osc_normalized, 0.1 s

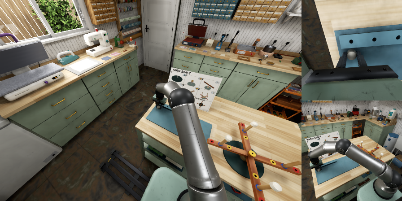R 543 416 24, 0 0 -100, -3 -100 0, 31. Base. Camera 2 190 727, 59 34 -73, 50 -87 0

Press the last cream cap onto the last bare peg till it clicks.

[-0.004, -0.024, 0.076, 0.000, 0.000, 0.000, 0.97, 0.000, 0.000, 0.000]
